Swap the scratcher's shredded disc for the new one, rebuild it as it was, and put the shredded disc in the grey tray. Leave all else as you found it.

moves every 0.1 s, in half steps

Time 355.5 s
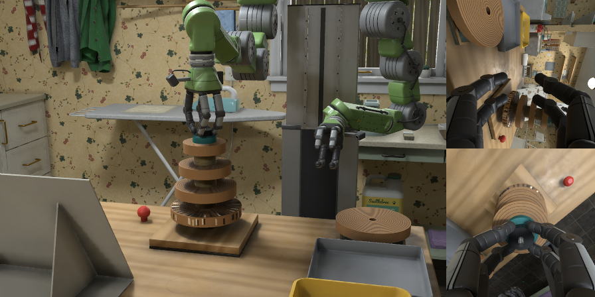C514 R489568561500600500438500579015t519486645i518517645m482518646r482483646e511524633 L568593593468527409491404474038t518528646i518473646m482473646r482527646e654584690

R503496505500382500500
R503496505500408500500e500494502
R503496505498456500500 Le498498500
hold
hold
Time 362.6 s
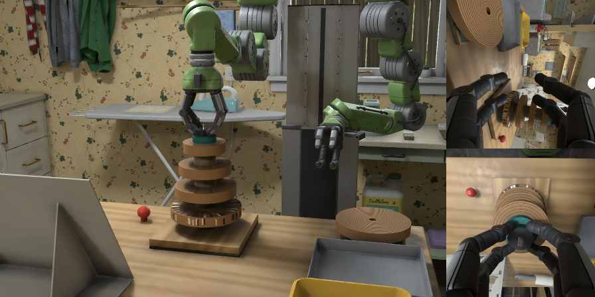C514 R489567561500600500598500478015t519485645i518516646m482517646r482483646e511524633 L568593593468527409491404474038t518528646i518473646m482473646r482527646e654585690

R502498500500382500500e500500500
R502498500500382500500e500500500
R504498503500382500500e500500500
R504498503500382500500e500500500
R504498501500382500500e498502500
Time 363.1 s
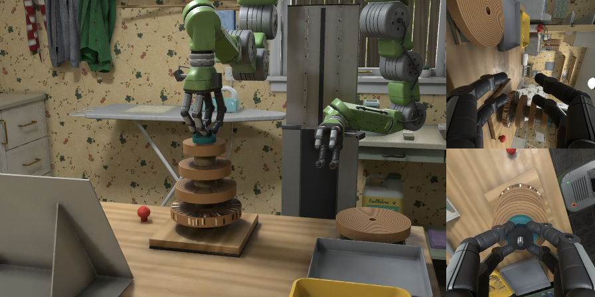C514 R489567561500600500553500585015t519485645i518516646m482517646r482483646e511524633 L568593593468527409491404474038t518528646i518473646m482473646r482527646e654585690

R504498503500382500500e498500500
R504498503500384500500e500498500
R504498503500384500500e498498500
R504498503500382500500e498500500
R504498503500382500500e498500500
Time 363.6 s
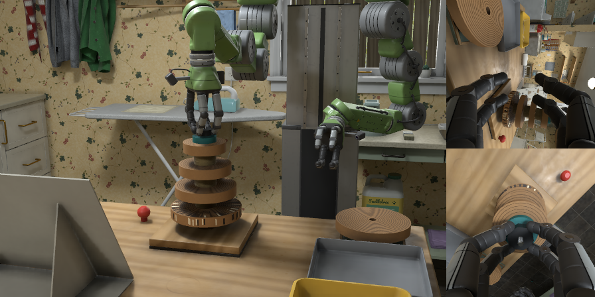C514 R489567561500600500447500585015t519485645i518516646m482517646r482483646e511523633 L568593593468527409491404474038t518528646i518473646m482473646r482527646e654585690

R504498503500382500500e498502500
R504498503500408500500
R504498503500456500500
hold
hold
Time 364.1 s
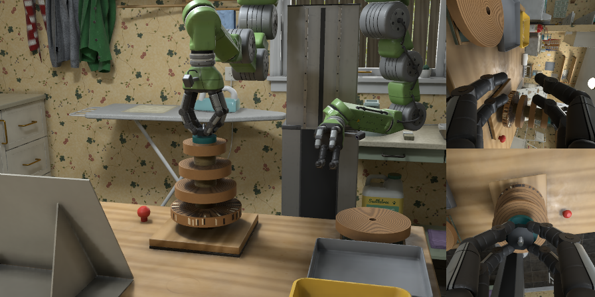C514 R489567561500600500407500536015t519485645i518516646m482517646r482483646e511523633 L568593593468527409491404474038t518528646i518473646m482473646r482527646e654585690

Rt499509497i501485494m501486495r501517494
Rt500503499i500495498m500495498r500506498
Rt500499500i500501500m500501500r500499500
Rt500499500r500499500
Rt500498500i500501500m500501500r500498500
Rt500498500i500501500m500501500r500498500
Rt500494500i500506500m500505500r500493500
Rt500491500i500510500m500509500r500491500
Ri500511500m500509500
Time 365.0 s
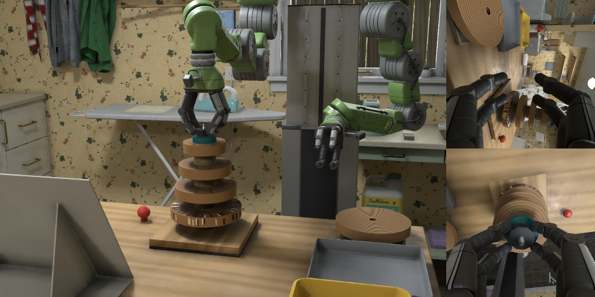C514 R490567561500600500407500537027t519479646i518522646m482522646r482478647e511523633 L568593593468527409491404474038t518528646i518473646m482473646r482527646e654585690

Rt499495501i500505500m500504500
R500498502500508500500i500501500
R500498502500550500500m500499500
R499498504500594500500i500499500
R501498504500614500500i500499500
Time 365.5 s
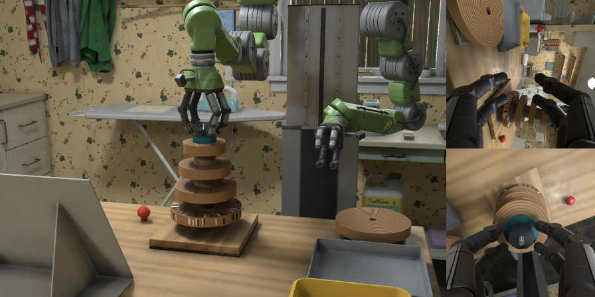C514 R490567561500600500427500568040t518472647i518529647m482528646r482472647e511525633 L568593593468527409491404474038t518528646i518473646m482473646r482527646e654585690

R502498502500616500500e499514496
R502498502500616500500e498504498
R502498502500618500500e498500500
R500498502500618500500e498498500
R500498502500616500500e500498500
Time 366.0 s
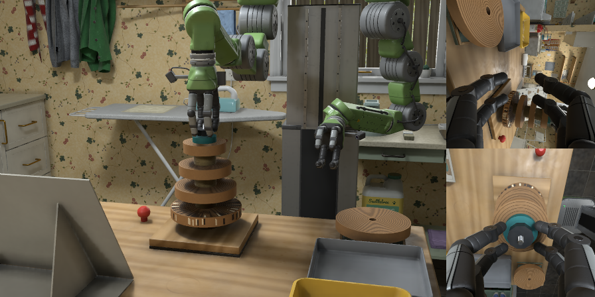C514 R490567561500600500529500596040t518472647i518528647m482528646r482472647e511527632 L568593593468527409491404474038t518528646i518473646m482473646r482527646e654585690

R502498502500618500500e500500500
R502500502500618500500e500500500
R502500502500618500500
R502498502500618500500e499504494
R502498502500616500500e501496496
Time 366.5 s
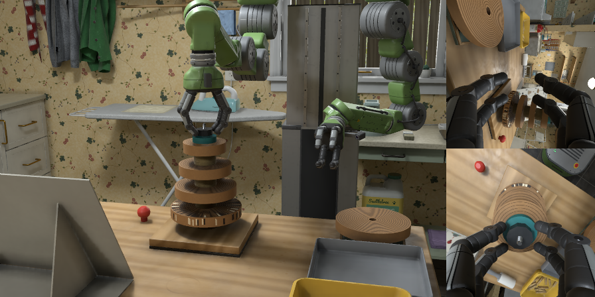C514 R490567561500600500599500515040t518472647i518528647m482528646r482472647e511528632 L568593593468527409491404474038t518528646i518473646m482473646r482527646e654584690

R499498504500616500500e499498496
R501500504500616498500e499502496
R502498502500618500500e499500496
R500498502500618500500e500498498
R500498502500618500500e500496498
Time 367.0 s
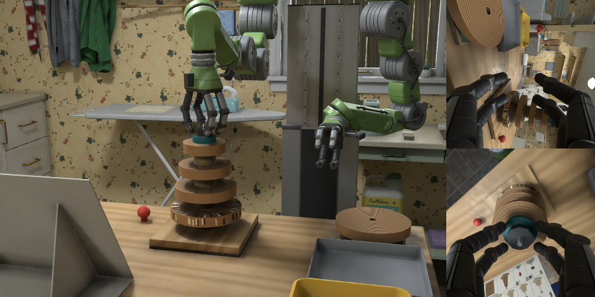C514 R490567561500600500557500418040t518472647i518528647m482528646r482472647e511527632 L568593593468527409491404474038t518528646i518473646m482473646r482527646e654584690

R499498504500616500500e500498498
R502498502500616500500e500500498
R502498502498618500500e500500498
R502498502498618500500e500500498
R501498504500618500500
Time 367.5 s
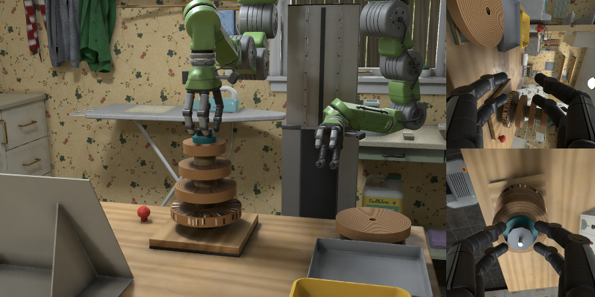C514 R490567561500600500451500413040t518472647i518528647m482528646r482472647e511527632 L568593593468527409491404474038t518528646i518473646m482473646r482527646e654584690

R501500504500608500500e499512494
R500498502500568500500
hold
hold
hold
Rt500506500i500495500m500495500r500505500
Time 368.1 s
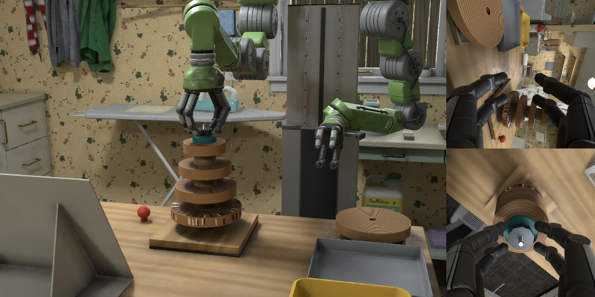C514 R490567561500600500414500449040t518472647i518528647m482528646r482472647e511529631 L568593593468527409491404474038t518528646i518473646m482473646r482527646e654584690

hold
Rt500506500i500495500r500505500
Rt500506500i500495500m500496500r500505500
Rt500506500i500495500m500496500r500505500
Rt500506500i500495500m500496500r500505500
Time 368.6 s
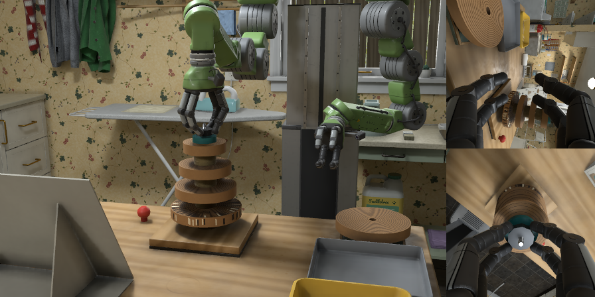C514 R490567561500600500414500449023t518482647i518521647m482521646r482479647e511529631 L568593593468527409491404474038t518528646i518473646m482473646r482527646e654584690

Rt500501499i500495500m500496500r500505500
Rt500500499i500498500m500500501r500501500
Rt500507497i500492497m500492497r500508497
Rt500513495i500485494m500485494r500515494
Rt500513496m500485494r500515494
hold
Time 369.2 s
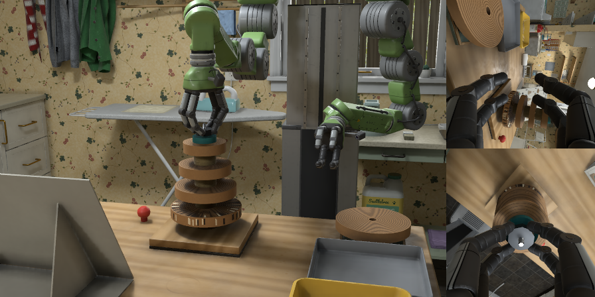C514 R490567561500600500414500449016t519485646i518517646m482518646r482483646e511529631 L568593593468527409491404474038t518528646i518473646m482473646r482527646e654584690

R502498502498474500500
R502498502500428500500
R500498502500394500500i500485495m500485495r500514495
R500498502500384500500
R502498502500382500500t500512495i500483494m500484494r500516494
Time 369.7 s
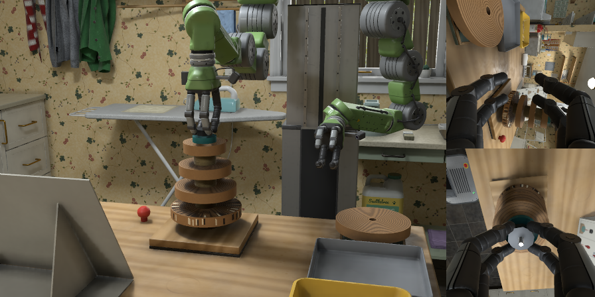C514 R490567561500600500478500402016t519485646i518517646m482518646r482483646e511525633 L568593593468527409491404474038t518528646i518473646m482473646r482527646e654584690

R502498502500382500500t499514494i500481492m500482493r500518492e502488502
R502498502498382500500t499515494i500480491m500481492r500519492e500498500
R502498500498382500500e500500498
R502498500500384502500i500481492e501500496
R502496500500382502500e501500496
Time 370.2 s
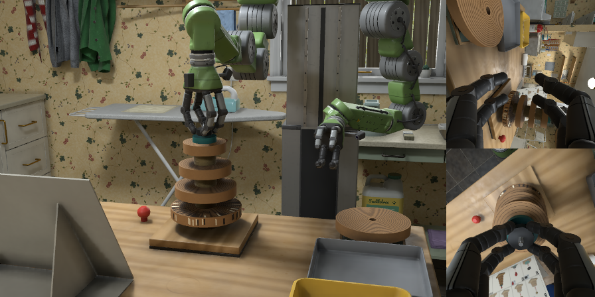C514 R489567561500600500578500437015t519485646i518516646m482517646r482483646e511524633 L568593593468527409491404474038t518528646i518473646m482473646r482527646e654584690

R502496500500382500500
R502498500500382500500e500496502
R504498501500382500500e500504500
R504496501500382500500e500504498 Le500496500
R504498501500384500500e500504498
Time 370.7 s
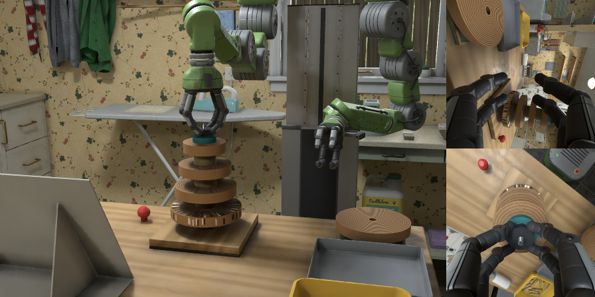C514 R489567561500600500590500544015t519485646i518516646m482517646r482484646e511523633 L568593593468527409491404474038t518528646i518473646m482473646r482527646e654585690

R504498503498382500500e500504498
R504496503498382500500e500502498
R504498503500384500500e501500496
R504498503500384500500e501500496
R504496503500382500500e500500498
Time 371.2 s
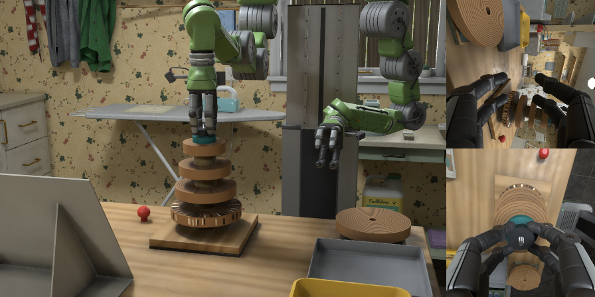C514 R489567561500600500500500600015t519485646i518516646m482517646r482484646e511524633 L568593593468527409491404474038t518528646i518473646m482473646r482527646e654584690

R504496503500382500500e500500500
R504498503500382500500e500500500
R503498505500384500500e498500498
R503496505500382498500e498498500
R502498502500408498500
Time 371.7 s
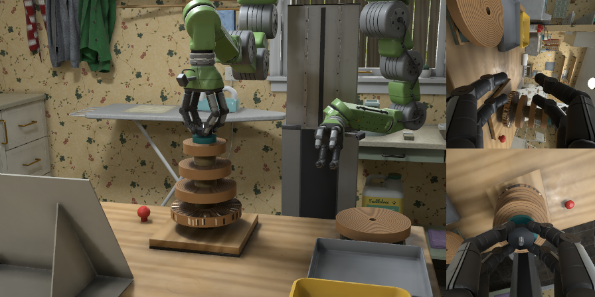C514 R489567561500600500411500546015t519486646i518516646m482517646r482484646e511524633 L568593593468527409491404474038t518528646i518473646m482473646r482527646e654584690

R501498504500456500500
hold
Rt499513494i501483492m501483493r501516493
Rt499511496i501485494m501485495r501514495
Rt499506498i501492497m501492498r501507498
Rt500501500i500499500m500499500r500501500
Rt500499500i500501500m500501500r500499500
Rt500499500i500501500r500499500
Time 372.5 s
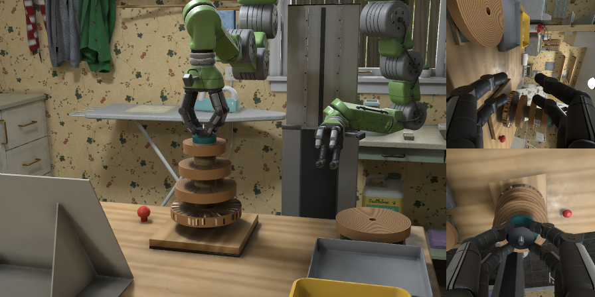C514 R490567561500600500407500537020t519483647i518519646m482520646r482481646e511523633 L568593593468527409491404474038t518528646i518473646m482473646r482527646e654584690

Rt500498499i500501499m500502499r500498499
R502498502t500498499i500502499m500502499r500498499
Rt499489500i500509500m500510500r500491500
Rt499488500i500512500m500512500r500490500
Rt500492501i500508501m500508501r500493501
Rt500498500i500502501m500501501r500498501
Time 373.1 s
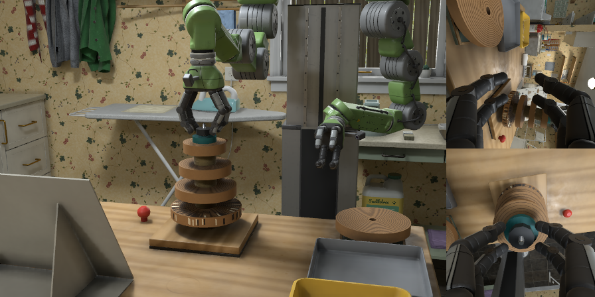C514 R490567561500600500407500537041t518472647i518529646m482530646r482472646e511523633 L568593593468527409491404474038t518528646i518473646m482473646r482527646e654584690

R500498502500526500500
R500498502500574500500
R502498502500606500500i500499500
R501500504500616500500m500499500
R501500504500618500500e499512496
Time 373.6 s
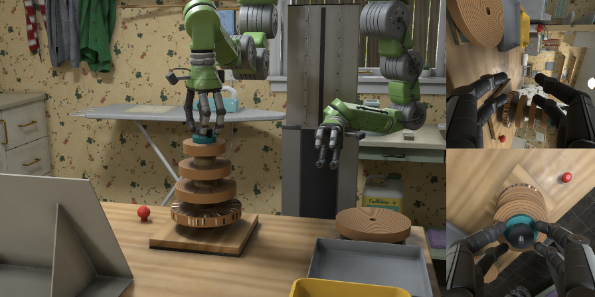C514 R490567561500600500453500588040t519472647i518528647m482528647r482472647e511527632 L568593593468527409491404474038t518528646i518473646m482473646r482527646e654584690

R502498502500616500500e498500498
R502498502500618500500e500498498
R502498502500618500500e500498498
R500498502500618500500e500498498
R500498502500618500500e501500496
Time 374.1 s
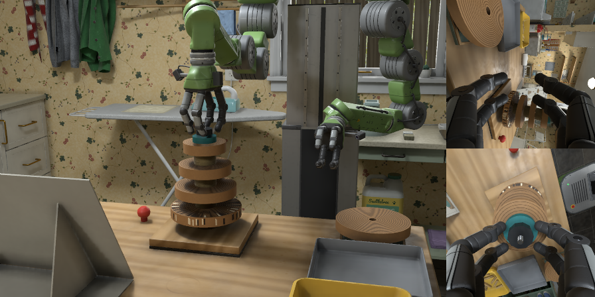C514 R490567561500600500568500574040t519472647i518528647m482528647r482473647e511527632 L568593593468527409491404474038t518528646i518473646m482473646r482527646e654584690

R501500504500616500500e501502496
R501498504500616500500e500498498
R502498502500616500500e501496496
R502500502500618500500e499498496
R502500502500618500500e499500496
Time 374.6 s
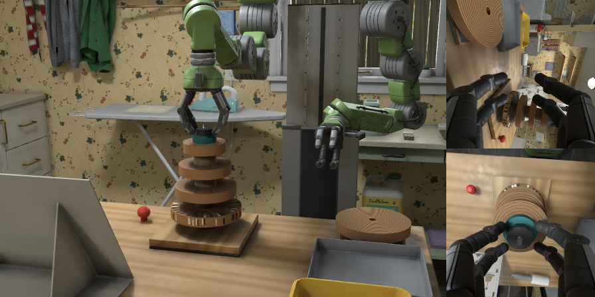C514 R490567561500600500596500472040t519472647i518528647m482528647r482473647e511527632 L568593593468527409491404474038t518528646i518473646m482473646r482527646e654584690

R500498502500618500500e499498496
R500498502500618500500e499498496
R501498504500618500500e498500498
R501498504500618500500e498502498
R502498502498616500500e498498498
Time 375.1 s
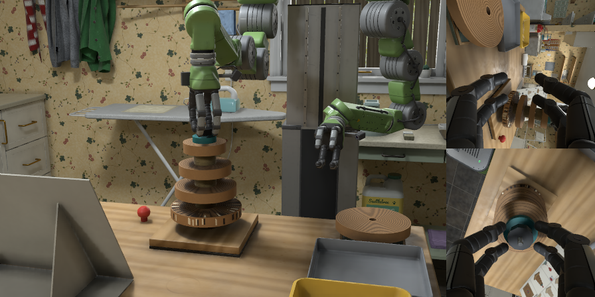C514 R490567561500600500516500401040t519472647i518528647m482528647r482473647e511527632 L568593593468527409491404474038t518528646i518473646m482473646r482527646e654584690

R502498502498616500500e498498498
R499498504500616500500e498500498
R499500504500618500500e499502496
R500498502500618500500
R502498502500590500500
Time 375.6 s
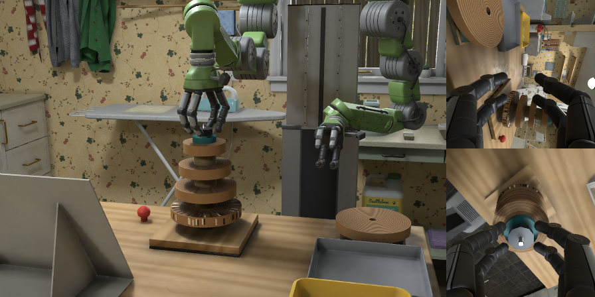C514 R490567561500600501420500441040t519472647i518528647m482528647r482473647e511528632 L568593593468527409491404474038t518528646i518473646m482473646r482527646e654584690

R502498502498542500500
hold
R502498502500500500500
hold
hold
Rt500505500i500494500m500494500r500506500
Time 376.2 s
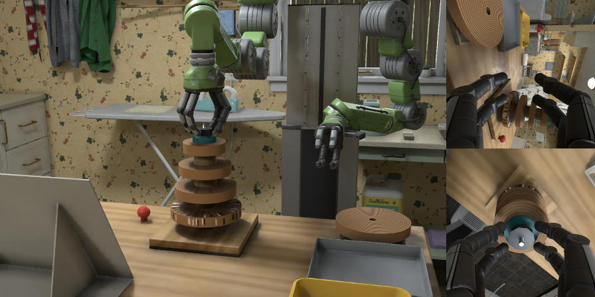C514 R490567561500600500414500449040t519472647i518528647m482528647r482473647e511529631 L568593593468527409491404474038t518528646i518473646m482473646r482527646e654584690

R499498504
Rt500505500i500494500m500494500r500506500
Rt500505500i500494500m500494500r500506500
Rt500505500i500494500m500494500r500506500
Rt500505500i500494500m500494500r500506500
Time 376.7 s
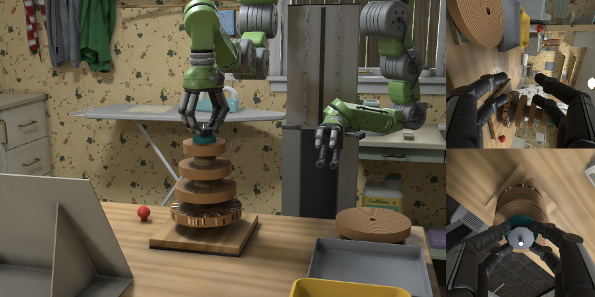C514 R489567561500600500414500449024t519480646i518520647m482520647r482481647e510529631 L568593593468527409491404474038t518528646i518473646m482473646r482527646e654584690

Rt500505500i500499499m500499499r500501499
Rt500502499i500495498m500495498r500506498
Rt500507497i500486495m500486495r500514495
Rt500510496i500481493m500481493r500518493
R502498502500474500500i500483494e502488502 Le498502500
R502496502500426500500r500516494
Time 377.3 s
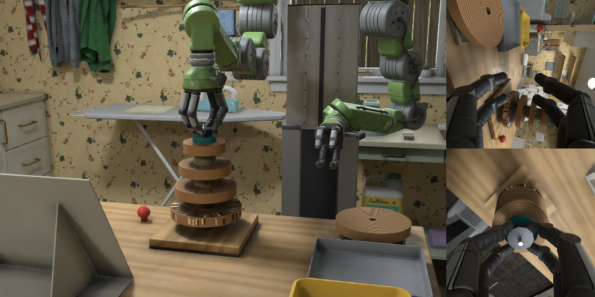C514 R489567561500600500418500442018t519483646i518517646m482517646r482483646e510528632 L568593593468527409491404474038t518528646i518473646m482473646r482527646e654584690

R502496502500394500500m500485494
R502496502498384500500t499510496i500483493m500483493r500518493
R504496503498382500500t499512495i500481492m500481492r500520492
R504496503500382500500t499513494i500479491m500479491r500522490e502488500
R502494502500382500500e500496498
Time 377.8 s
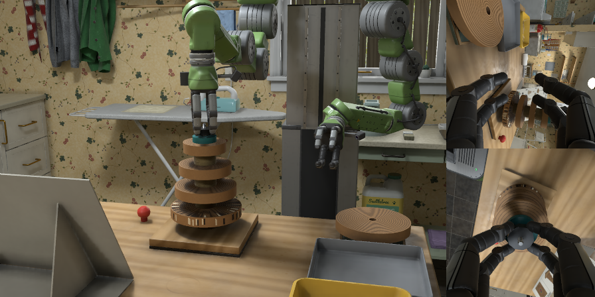C514 R489567561500600500523500403017t519484646i518516646m482517646r482483646e511524633 L568593593468527409491404474038t518528646i518473646m482473646r482527646e654584690

R502494502500382500500m500478491e500498498
R502494502500384502500
R504494503500382502500e500494500
R502494502500382500500e498500498
R502494502500382500500e498498498
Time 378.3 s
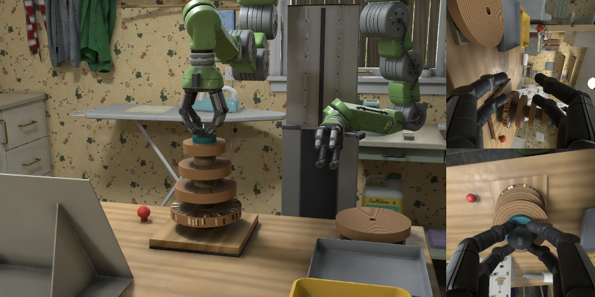C514 R489567561500600500594500467017t519483646i518516646m482516646r482483646e511523633 L568593593468527409491404474038t518528646i518473646m482473646r482527646e654585690

R502492502500382500500e498498498
R502492502500382500500e498498498
R502492502500384500500e498498500
R502492502498384500500e500496500
R504492503498382500500e500496500
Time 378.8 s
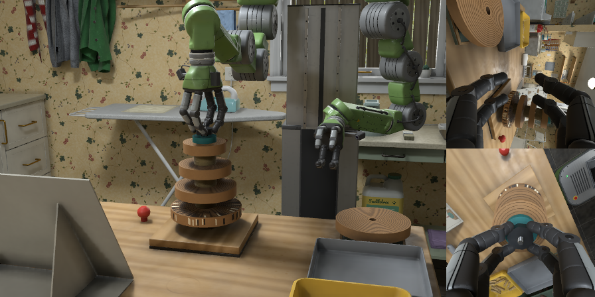C514 R489567561501600500563500578017t519483646i518516646m482517647r482483646e511523633 L568593593468527409491404474038t518528646i518473646m482473646r482527646e654585690

R504492503500382500500e500496498
R504492503500382502500e498496498
R502492502500382500500e500496498
R502500502500382500500e498502498
R502500502500382500500e498502500
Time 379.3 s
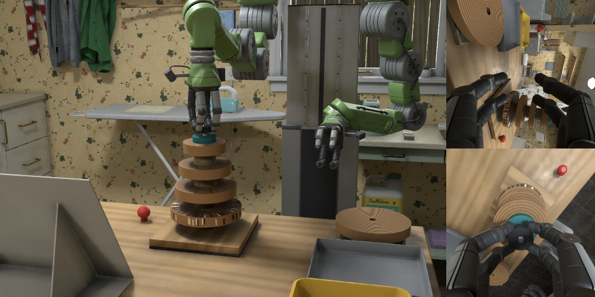C514 R489566561500600500457500590017t519484646i518516646m482517646r482484646e511523633 L568593593468527409491404474038t518528646i518473646m482473646r482527646e654585690

R502500502500382500500e500502500
R502498502500382500500e500500500
R502498502500410500500
R502498502500456500500
hold
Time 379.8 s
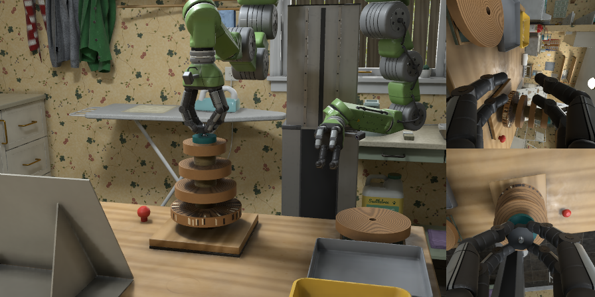C514 R490566561500600500407500536017t519484646i518516646m482517646r482484646e511522633 L568593593468527409491404474038t518528646i518473646m482473646r482527646e654585690

Rt499511496i500483493m500482492r500518493
Rt499509497i501486495m501485494r501515495
R502492502
R502482502
R502470502e498486498
R501460504e497484495
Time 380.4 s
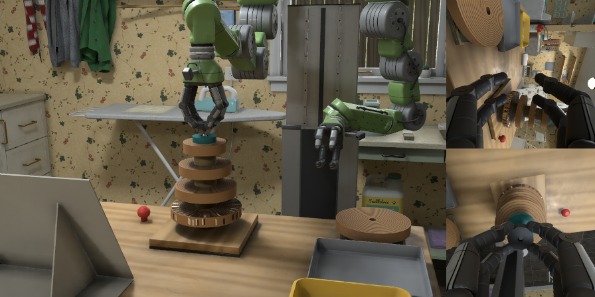C514 R489562561500600500407500536017t519483646i518516646m482517647r482483647e511520633 L568593593468527409491404474038t518528646i518473646m482473646r482527646e654585690

R492466509i501485494m501484493r501517493e494486501
R477482518i501486495m501485494r501516494e486494510
R451496537500498500500i501486495m501485494r501516494
R424498554i501486495r501516494
R408504566500498500500
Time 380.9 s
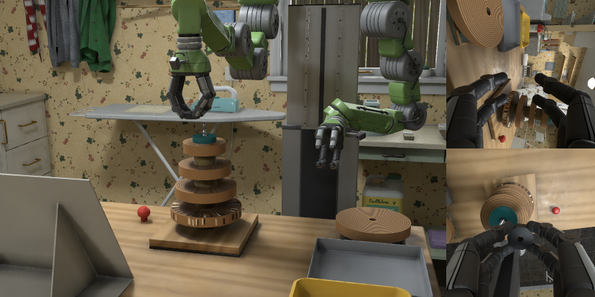C514 R482558567500600500407500536017t519483646i518516646m482517646r482483647e506518637 L568593593468527409491404474038t518528646i518473646m482473646r482527646e654584690

R403516573500496500500i501485494m501484494r501517493
R413538575t499511496i501484494m501483494r501518493
R429564573502498500500t499512495i501483493m501482493r501519492
R451588565i501482493m501481492r501520492
R469606556t500510496i501485494m501484493r501517493
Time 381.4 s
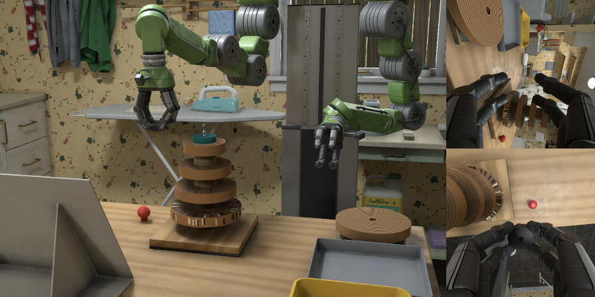C514 R458572587501600500406501533017t519483646i518516646m482517647r482483646e499529650 L568593593468527409491404474038t518528646i518473646m482473646r482527646e654585690

R482614550t500509497i501486495m501485494r501515494
R488616547m501485494r501515494
R488614547m501485494r501515494
R486616548t499510496i501485494m501484494r501517494
R486610546t499512495i501483493m501482493r501519492
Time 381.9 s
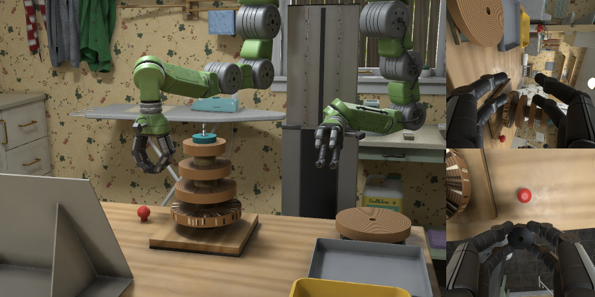C514 R453604600501600500406500533017t519483646i518516646m482517646r482483647e500550660 L568593593468527409491404474038t518528646i518473646m482473646r482527646e654585690

R489600541t499513494i501481492m501480491r501521491
R492584533t499514494i501480491m501479490r501522490
R496564524m501479491r501522491
R498546514i501480492m501479491r501521491
R499536508t499511496i501483494m501482493r501518493
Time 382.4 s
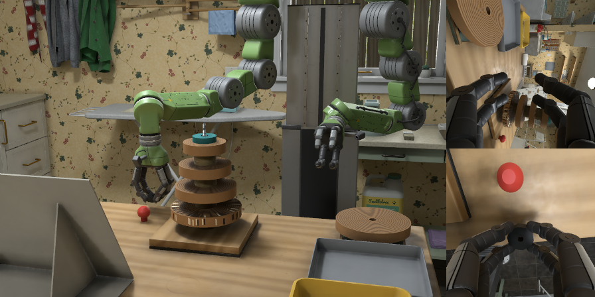C514 R450626608501600500406500533016t519484646i518516646m482517646r482483646e501560665 L568593593468527409491404474038t518528646i518473646m482473646r482527646e653585690

R501530504t499509497i501487495m501485495r501515495
R502526502i501486495m501485495r501515495
R502518500i501486494m501485494r501515494
Ri501486495m501485494r501516494
hold
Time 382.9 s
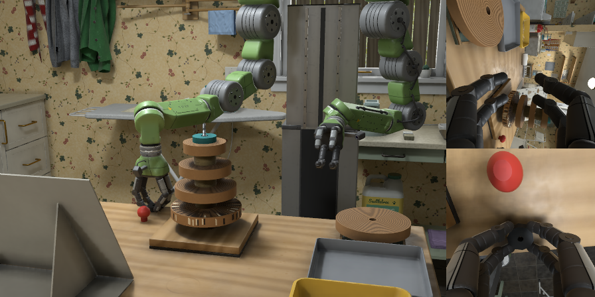C514 R450632608500600500406500533017t519483646i518516646m482517647r482483647e501562665 L568593593468527409491404474038t518528646i518473646m482473646r482527646e653585690

R502500502i501486495m501485494r501516494
Ri501486495m501485494r501516494
Rt499505498i501493497m501492497r501508497
Rt500501500i500499500m500500501r500501500
Rt500499500i500501500m500501500r500499500
Rt500498500i500501500m500501500r500499500
Rt500498500i500502500m500502500r500498500
Rt500497500i500502500m500503500r500497500
Rt500491500i500510500m500510500r500490500
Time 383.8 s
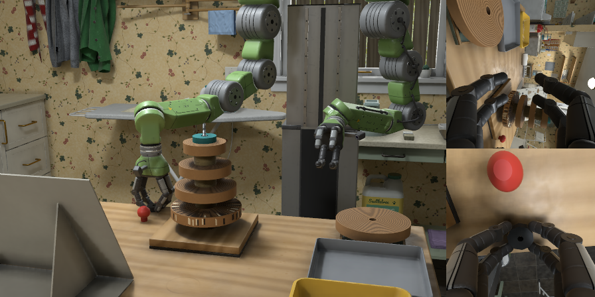C514 R450632608500600500406500533023t519480646i518519647m482519647r482481647e501563665 L568593593468527409491404474038t518528646i518473646m482473646r482527646e653585690

Rt499486500i500517499m500518499r500483499
R502488502t499483500i500524499m500524499r500476499
R502470502t500486500i500526498m500526498r500475498
R512454498498506502500i500511500m500511500r500490500
R537446496495516503500t500496500i500501500m500501500r500500501
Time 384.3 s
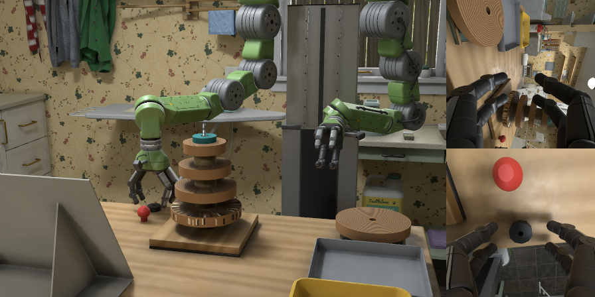C514 R451627608500600499406500535072t519459646i518547646m482547646r482453646e503561666 L568593593468527409491404474038t518528646i518473646m482473646r482527646e653585690

R568448495495528505500i500495501m500495501
R595454491493540507500
R613458488491548507500r500502500
R617458489489552506500
R611460488486548510500
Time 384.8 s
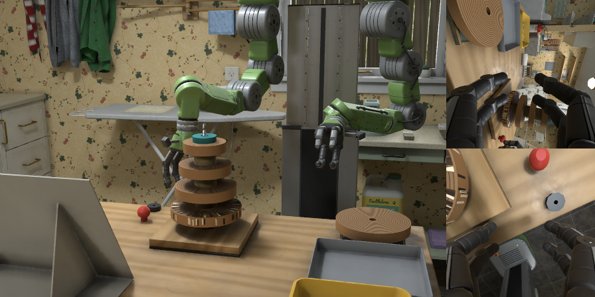C514 R476614605491599492426498567069t518458646i518542646m482543647r482457647e519565676 L568593593468527409491404474038t518528646i518473646m482473646r482527646e653585690

R606466485481540515500
R592474485474528522500
R567482485468514531500
R547490487468502537500
R533494487467492539500
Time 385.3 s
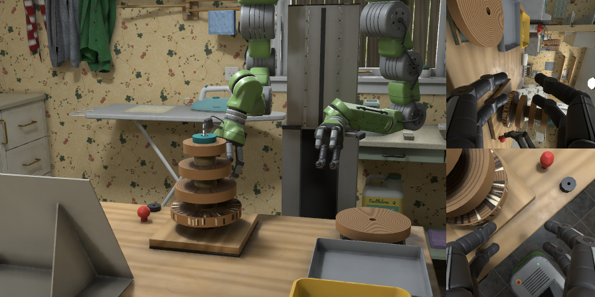C514 R497607600464589472442502581069t518458646i518542646m482543647r482458647e529571691 L568593593468527409491404474038t518528646i518473646m482473646r482527646e653585690

R523498485467488539500
R518500487467486539500
R517502485465486539500
R513504482465486539500
R512504478465484539500
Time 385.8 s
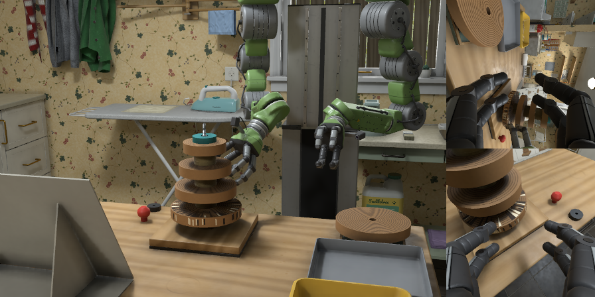C514 R501606595441558443432503573069t518458646i518542646m482543647r482458647e529578707 L568593593468527409491404474038t518528646i518473646m482473646r482527646e653585690

R510506473464482537500
R509508467464482537500
R508510463464482535500
R506510463465482531500
R504510464471484526500
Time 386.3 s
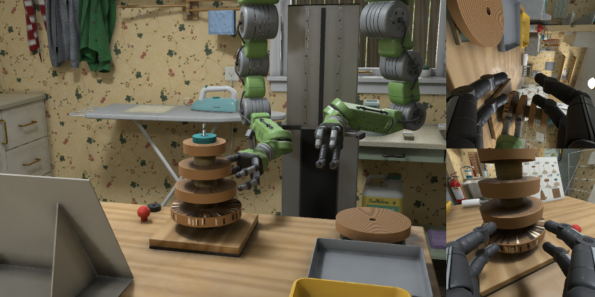C514 R503607585440515421421501561069t518458646i518542646m482543647r482458647e528584709 L568593593468527409491404474038t518528646i518473646m482473646r482527646e653585690

R502508474481488517500
R502504490490494509500
R500500500
hold
hold
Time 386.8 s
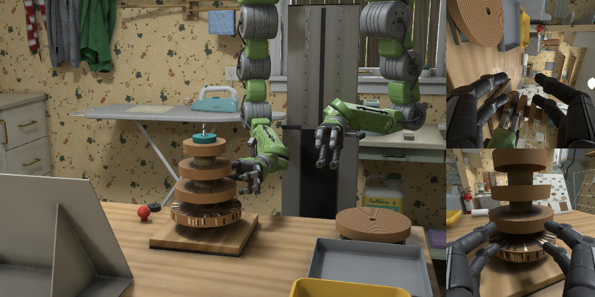C514 R504607582444503418418500557069t518458646i518542646m482543647r482458647e529586707 L568593593468527409491404474038t518528646i518473646m482473646r482527646e653585690

hold
hold
R498500500
hold
R500500500
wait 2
